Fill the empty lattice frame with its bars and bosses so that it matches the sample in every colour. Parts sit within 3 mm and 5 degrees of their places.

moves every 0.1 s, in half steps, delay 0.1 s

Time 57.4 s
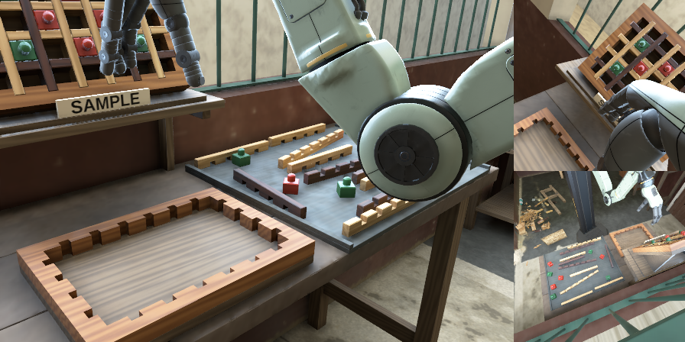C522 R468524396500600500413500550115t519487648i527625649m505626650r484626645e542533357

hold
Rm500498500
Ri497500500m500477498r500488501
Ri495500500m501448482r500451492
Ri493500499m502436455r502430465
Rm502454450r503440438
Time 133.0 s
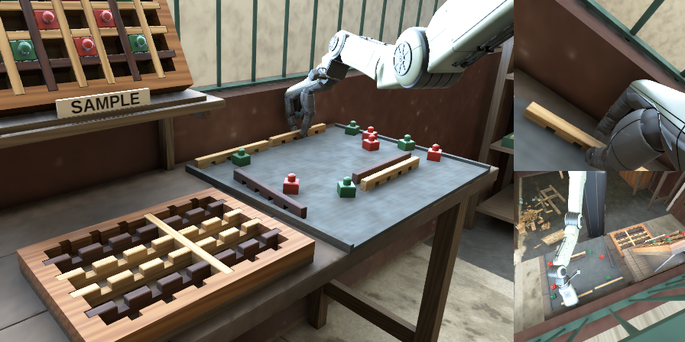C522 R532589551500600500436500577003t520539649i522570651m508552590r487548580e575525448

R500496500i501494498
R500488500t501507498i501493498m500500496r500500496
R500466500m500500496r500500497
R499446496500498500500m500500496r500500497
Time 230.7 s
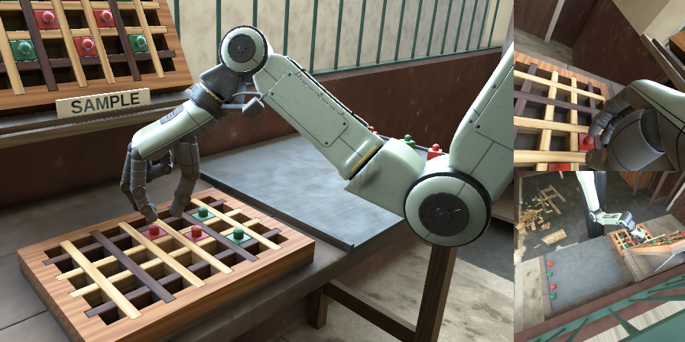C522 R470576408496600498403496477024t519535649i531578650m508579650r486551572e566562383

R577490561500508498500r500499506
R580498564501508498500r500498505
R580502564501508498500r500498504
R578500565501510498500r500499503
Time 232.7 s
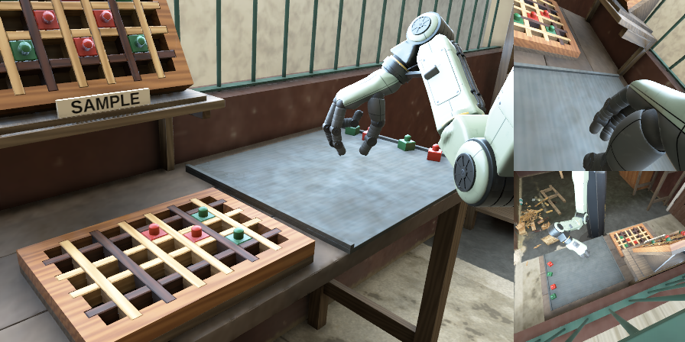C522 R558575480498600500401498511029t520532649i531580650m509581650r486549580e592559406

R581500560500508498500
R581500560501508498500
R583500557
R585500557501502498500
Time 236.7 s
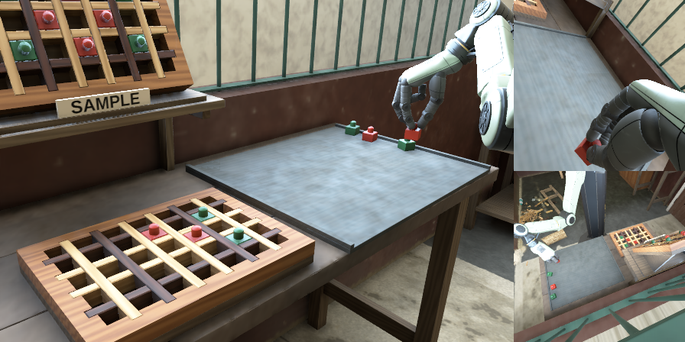C522 R590569504500600501404500528005t519543649i531565650m508568650r486551568e605549424

R411500440499512502500
R413500435499512502500
R415500433499512502500
R419502432499512502500
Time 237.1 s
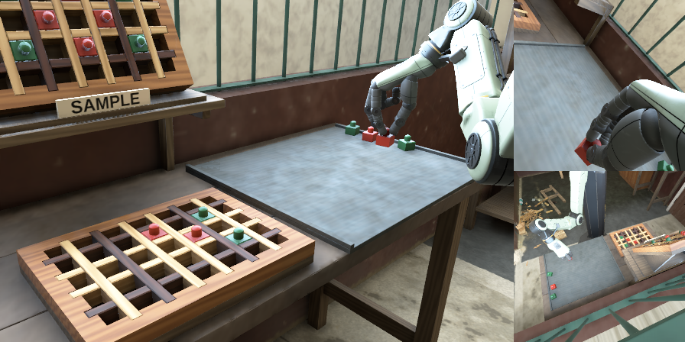C522 R571569490500600501407499537005t519543649i531565650m508568650r486551567e596557410

R422502429500512502500
R424500426500512502500
R425500424499512502500
R429500423499512504500
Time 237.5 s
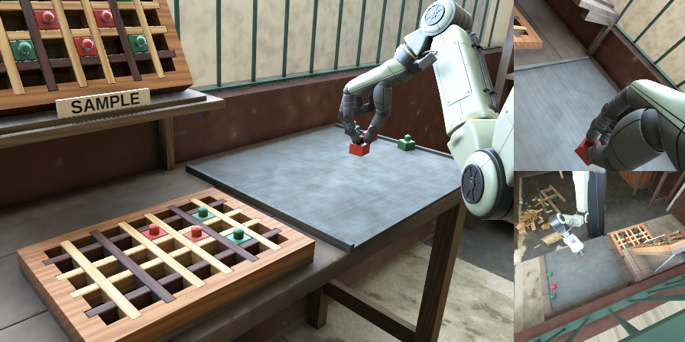C522 R553569473499600501411499546005t519543649i531565650m508568650r486551567e590563395

R430500421500512502500
R430500421500508502500
R430500421499504502500
R434500418499502502500
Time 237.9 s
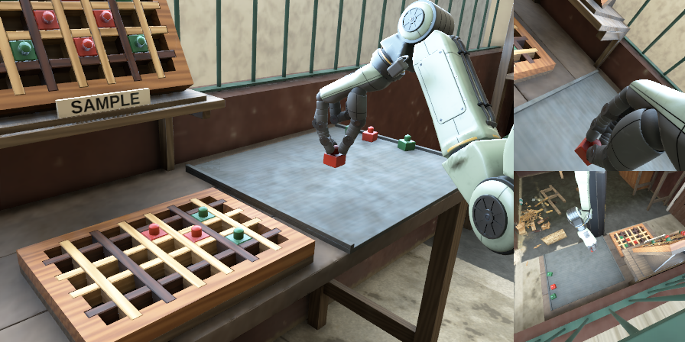C522 R538569455498600501415498552005t519543649i531565650m508568650r486551567e589566380

R434500418
R436500417
R437500421
R439500423
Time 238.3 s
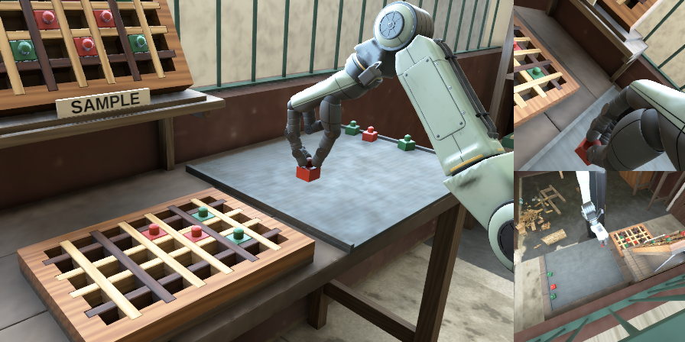C522 R523569437498600502415497553005t519543649i531565650m508568650r486551567e591566370

R439500423
R442500424
R442500424
R440500425
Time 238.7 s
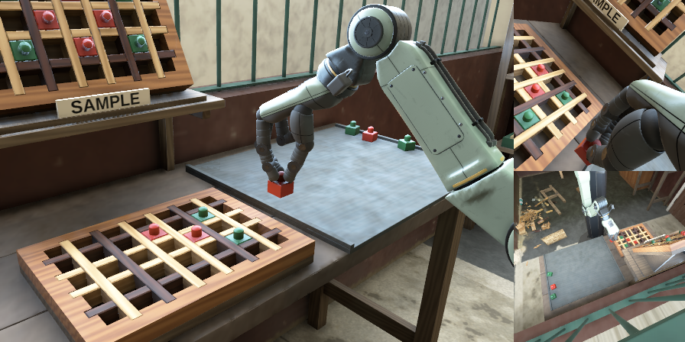C522 R510569420498600502415497553005t519543649i531565650m508568650r486551567e593566368

R438500425
R438500427
R436500425
R431502423498500500500
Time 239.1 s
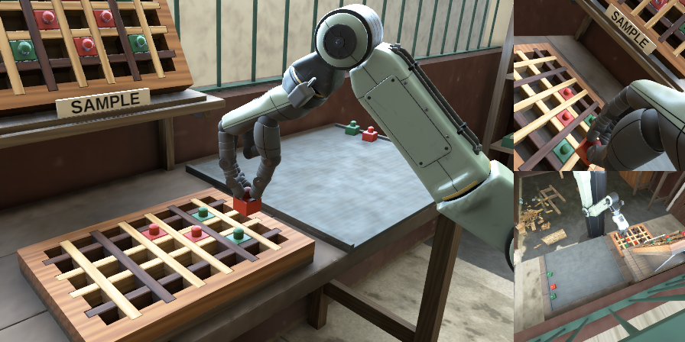C522 R496569403498600502415497553005t519543649i531565650m508568650r486551567e589566369

R429506425
R432514428
R449524447
R470530471
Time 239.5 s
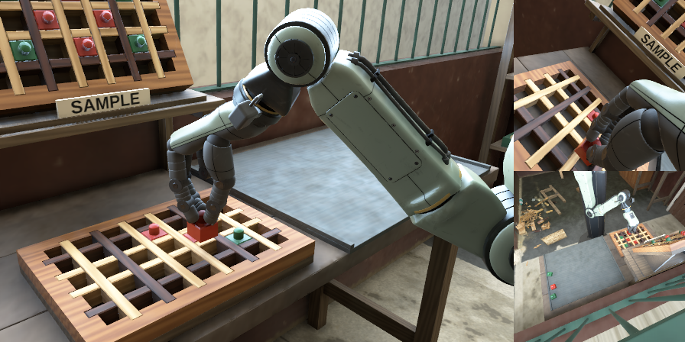C522 R481572388498600502415498553005t519543649i531565650m508568650r486551567e580566369

R489522488
hold
R500502500
hold
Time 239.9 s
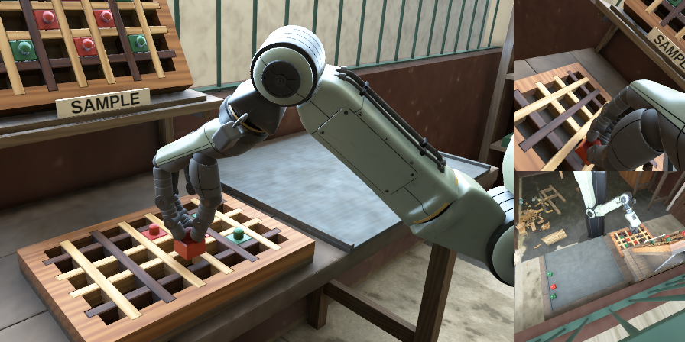C522 R480575386498600501415498553005t519543649i531565650m508568650r486551567e581566368

hold
R499504502
R497510503498502499500
R496514501
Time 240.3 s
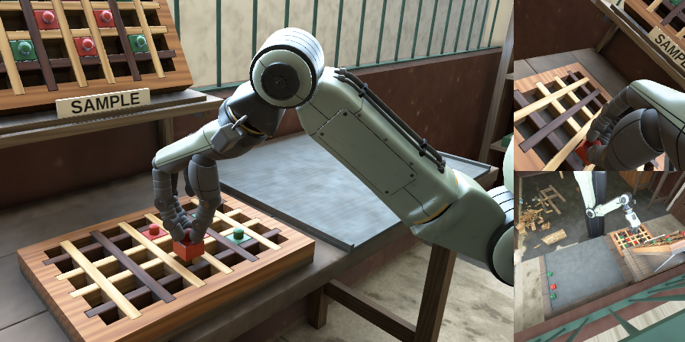C522 R479576386498600500415498553005t519543649i531565650m508568650r486551567e581566369

R498516500
R500522500
R502526500
R500522500
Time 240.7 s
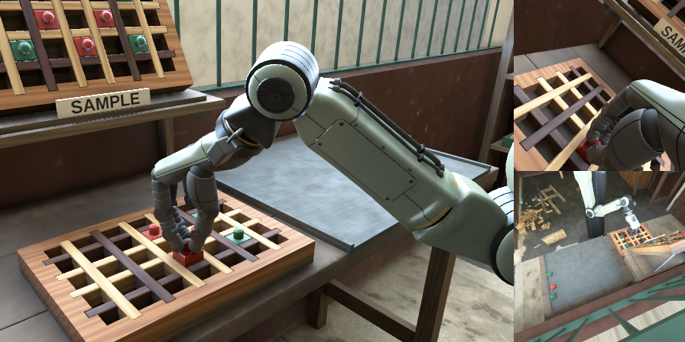C522 R479581386499600500415499553005t519543649i531565650m508568650r486551567e583566368

R500516500
R500508500
hold
hold
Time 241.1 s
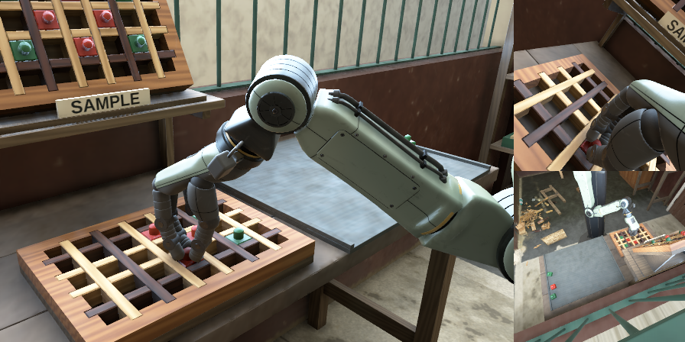C522 R479583386499600500415499553005t519543649i531565650m508568650r486551567e584566368

Rt501506498i499498499m500497499
R500498500t500501500i500499500m500499500
Rt500499500i500501500m500501500
hold
R500498500t500499500i500501500m500501500
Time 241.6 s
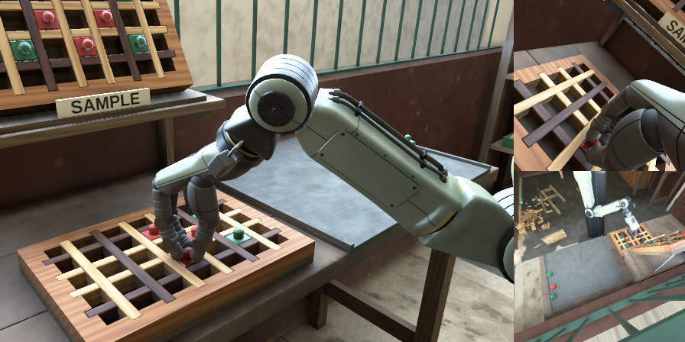C522 R479583386498600500415499553008t519541649i531566650m508570650r486551567e584566368

R500492502t500499500i500501500m500501500
R508474515t500496500i500504500m500504500
R518462531t500492499i500511499m500509499r500498505
R534468553t500491500i500513500m500510500r500497507
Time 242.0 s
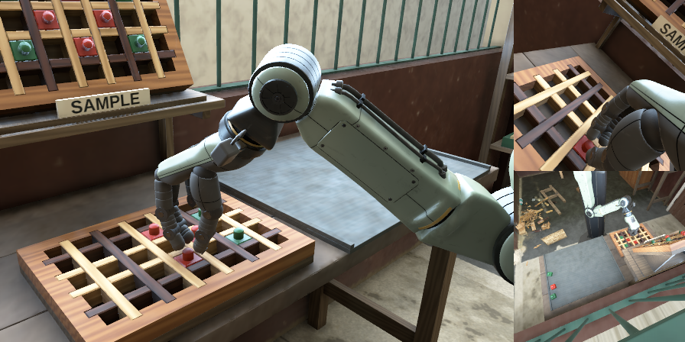C522 R481578390498600500415498553016t519537649i531571650m508574650r486551568e583566369

R548478576500502500500t500495500r500497508
R555490587m500502500r500499507
R556496589i499501500r500500505
R555500587501502498500
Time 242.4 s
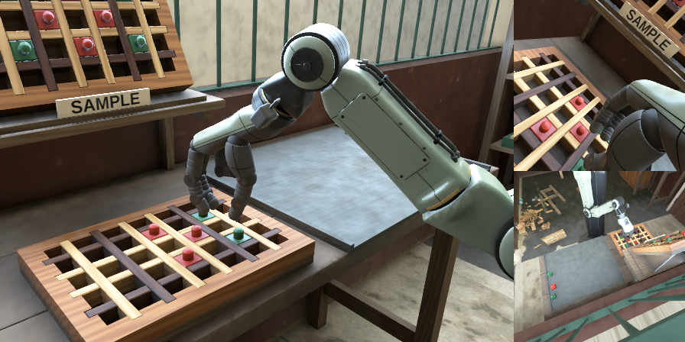C522 R493575408498600499416498554029t519532649i531580650m508580650r486548578e588566370

R555502587501504498500r500500502
R556500589
R556500589502502500500
R555500587
